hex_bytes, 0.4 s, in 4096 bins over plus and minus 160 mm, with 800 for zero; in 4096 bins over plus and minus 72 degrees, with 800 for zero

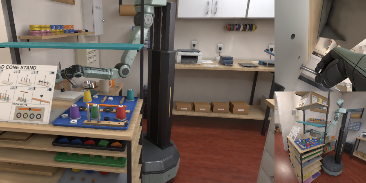R -641 376 1345, -82 30 48, -51 -2 -86, 6, tips 18 42 149, 31 67 151, 7 67 150, -14 51 68. Base. Camera 1327, 0 31 95, 100 0 0

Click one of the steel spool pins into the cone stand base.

800800800800800800EAE7EF77681A80F85D80D7F184B80E800800800800800800
